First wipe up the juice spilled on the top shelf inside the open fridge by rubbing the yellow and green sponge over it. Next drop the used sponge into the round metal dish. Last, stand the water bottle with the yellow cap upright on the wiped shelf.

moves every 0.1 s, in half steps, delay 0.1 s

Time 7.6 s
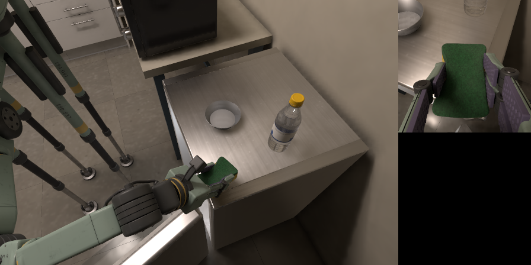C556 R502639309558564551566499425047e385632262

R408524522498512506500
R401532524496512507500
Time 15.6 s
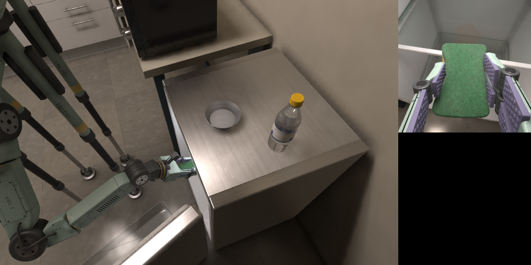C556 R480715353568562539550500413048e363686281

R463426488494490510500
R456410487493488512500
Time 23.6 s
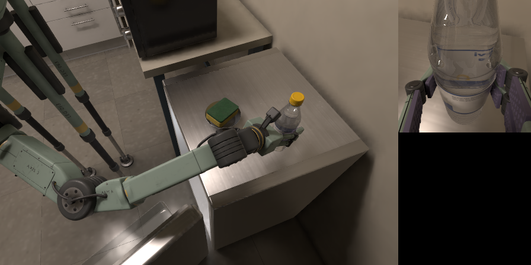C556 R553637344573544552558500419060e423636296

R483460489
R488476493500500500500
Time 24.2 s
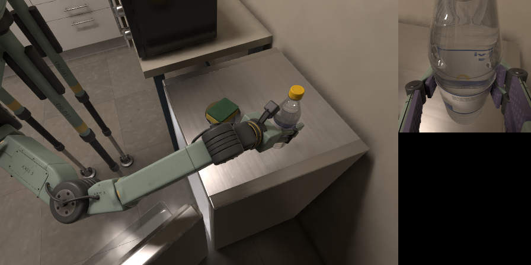C556 R551631342573544552558500419060e422633293

R448490490
R421486486500502500500
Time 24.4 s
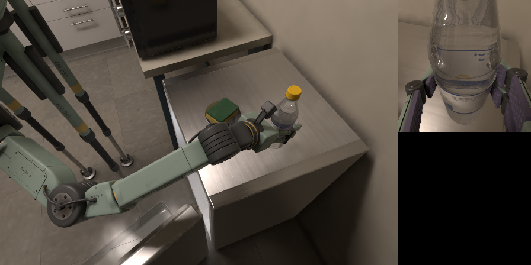C556 R547630341574544551557500418060e421633291

R403486484500502500500
R393486481500502500500e426526436
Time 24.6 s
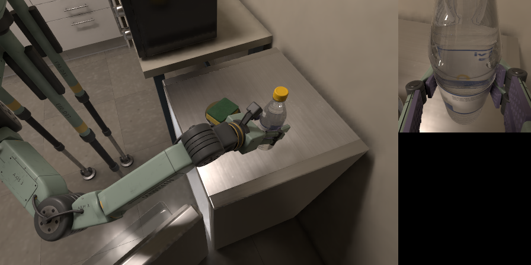C556 R539629340574544550556499417059e415635284

R390488481
R394490484500502503500
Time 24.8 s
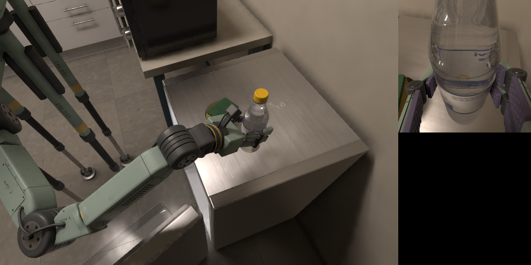C556 R527628337575544549555499417059e407637277

R392494485
R388498484
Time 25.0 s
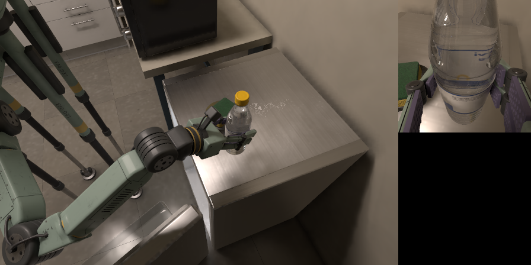C556 R516627336575544548554500416059e399640271

R388504484500500500500
R392510488
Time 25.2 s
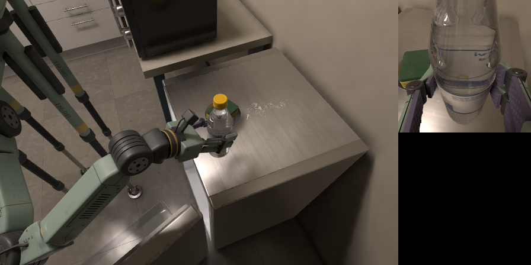C556 R504627334576544548554499416059e390642266

R391518490500500503500
R394530492
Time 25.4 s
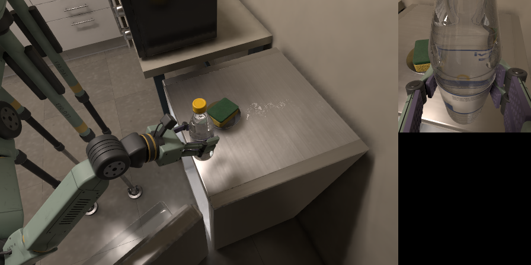C556 R492629332576544548553499416059e381645263

R403544497499498502500
R420568506499496502500
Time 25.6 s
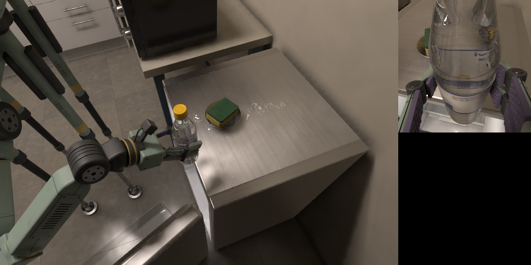C556 R481632331576545547553499415059e372649261

R443584512500494503500e436572520
R459600518500492503500e444578529
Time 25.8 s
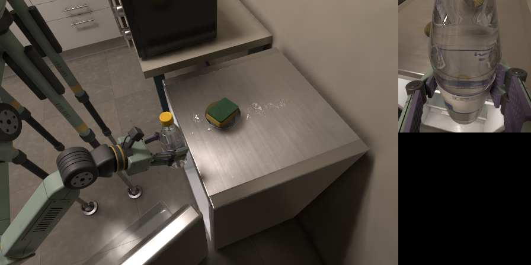C556 R474640332575545548554499416059e363655261

R469602521500492503500e452572533
R476600522
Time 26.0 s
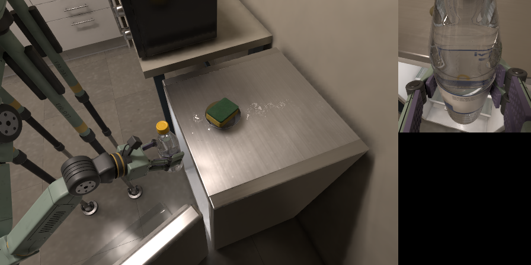C556 R470651334573545550557500418059e356664264

R479604525497496503500
R487602525
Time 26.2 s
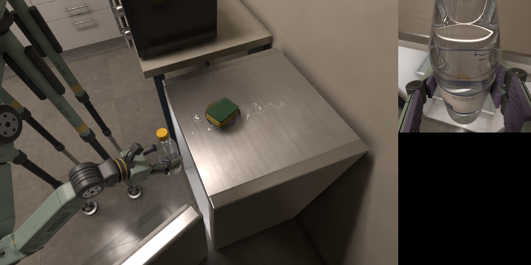C556 R468662336573546551558500418059e351672268

R491604526
R494604529
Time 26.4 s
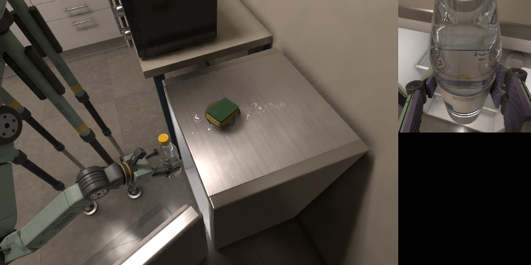C556 R467674339572547552559499419059e347678272

R498604530499502502500
R507600532499504502500
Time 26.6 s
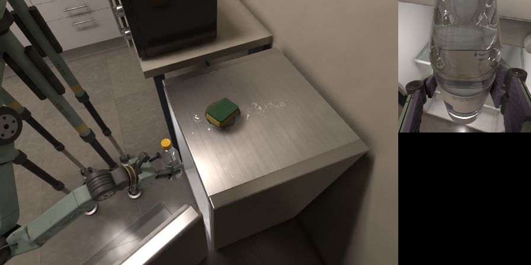C556 R466685342572547552559499419059e343683277

R516598534500504500500
R529590540502506501500
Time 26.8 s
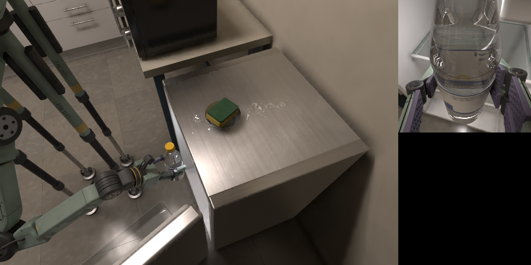C556 R467696346572547550557499418059e341687281

R545582543500508500500
R565560547501508498500
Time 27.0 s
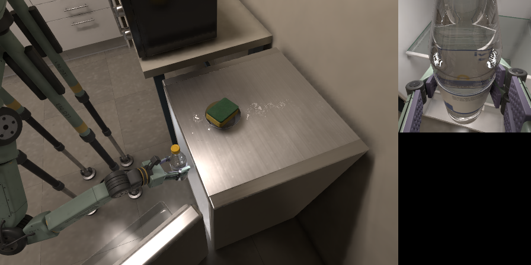C556 R471706350574547549555500417059e342692286

R581538547503510497500
R594524547503510497500
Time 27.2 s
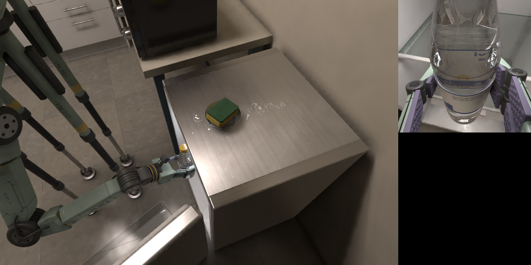C556 R479712355575546547553500415059e347697292

R598516545501508496500
R599510541501506496500
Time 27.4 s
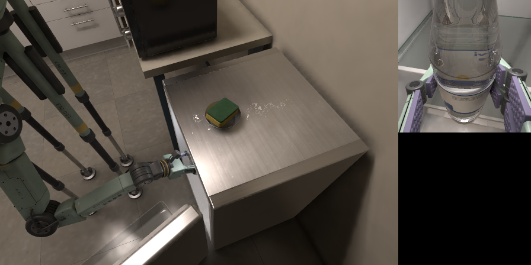C556 R489715361577545545551500414059e356702300

R600508537501506498500
R600510534
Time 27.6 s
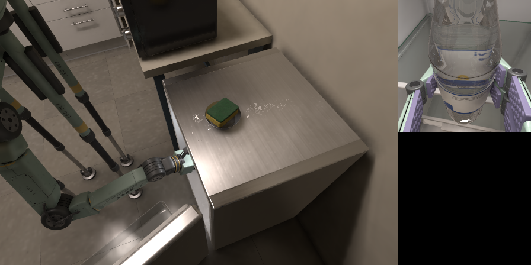C556 R500717365578545544549500413059e365703306

R592510530
R573512522501502496500
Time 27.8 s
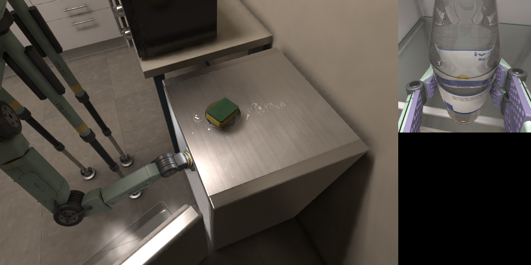C556 R510719369578545543549500413059e376701308

R552514515
R532516509
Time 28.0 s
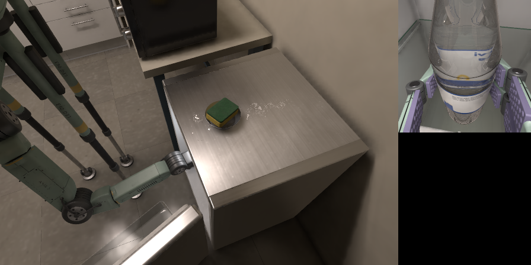C556 R517721372579544543548500412059e385698309

R520514504
R508506499
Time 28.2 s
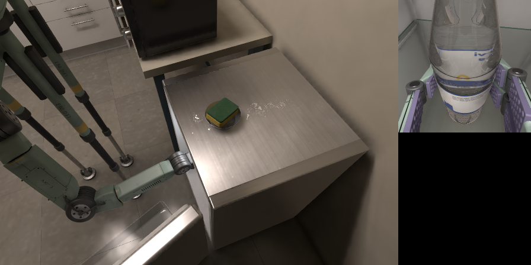C556 R520724373579544543548500412059e388697310

hold
hold
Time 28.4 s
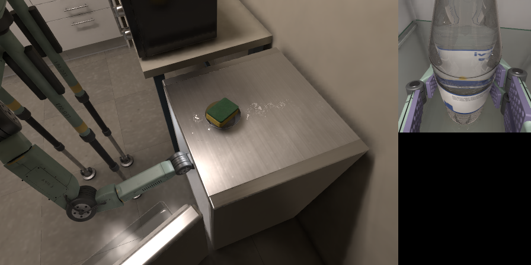C556 R520724373579543543548500412059e389696311

R500498500500500500500
hold
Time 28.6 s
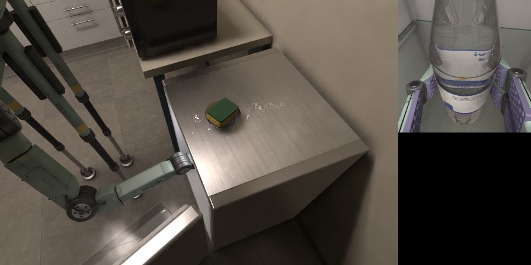C556 R520724373579543543548500412059e388696311

hold
hold
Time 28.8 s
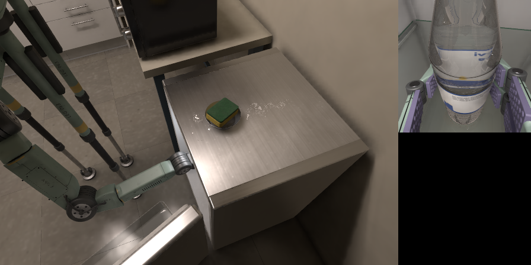C556 R520724373579543543548500412059e388697311

hold
hold
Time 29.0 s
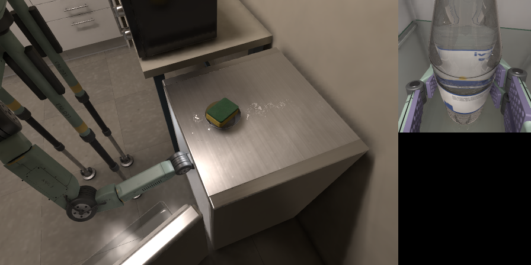C556 R520724373579543543548500412059e388697311

hold
hold
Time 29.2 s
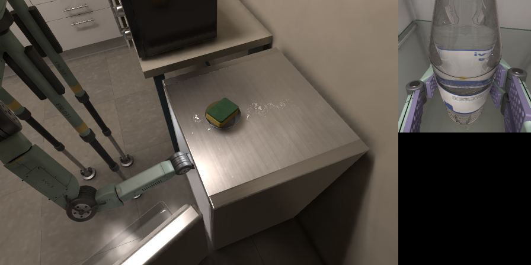C556 R520724373579543543548500412059e388697311

hold
hold
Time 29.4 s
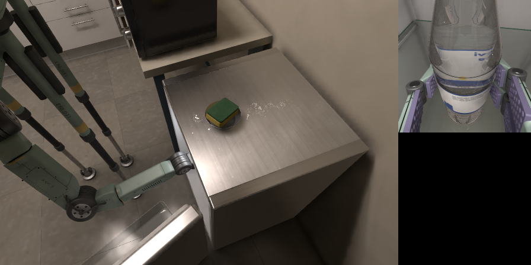C556 R520724373579543543548500412059e388697311

hold
hold
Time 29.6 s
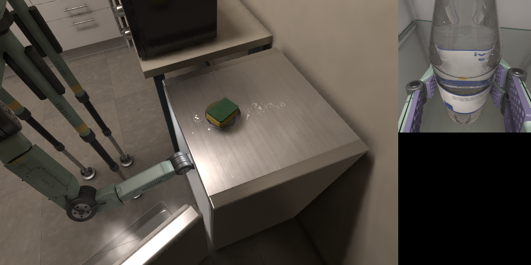C556 R520724373579543543548500412059e388697311

R500500500500500500533
hold
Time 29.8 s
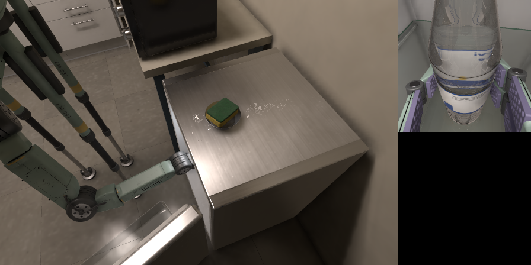C556 R520724373579543543548500412059e388697311

hold
hold
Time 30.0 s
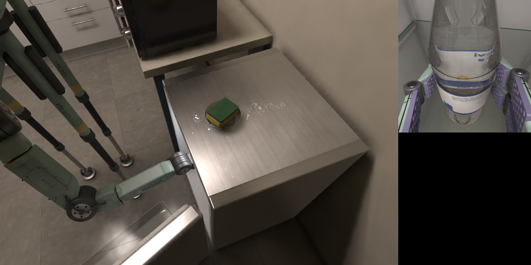C556 R520723373579543543548500412067e389697311

hold
hold
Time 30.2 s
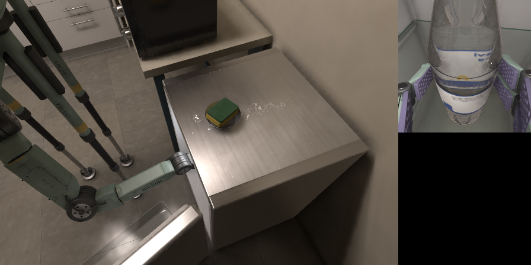C556 R520723373579543543548500412083e389697311

hold
hold
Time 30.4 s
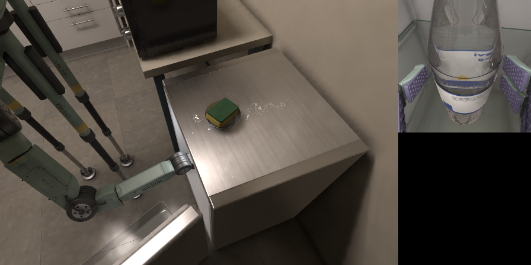C556 R520723373579543543548500412092e388697311

R497500497500500500518
R479500488499500502500
